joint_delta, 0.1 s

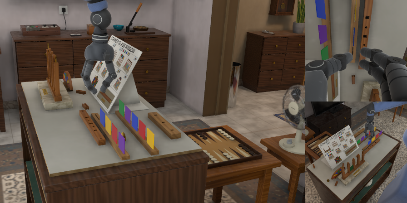R joints 124 53 -132 112 -72 15 -38, 681 -400 167, -4 0 -100, -100 -3 4, 15, tips 0 -19 177, 15 18 178, -15 18 179. Torso joints 686. Base. Camera 349 -1748 610, 36 87 -34, 93 -37 4

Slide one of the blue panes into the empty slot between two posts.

R483512485480512478470501t500501500i500499500m500500500
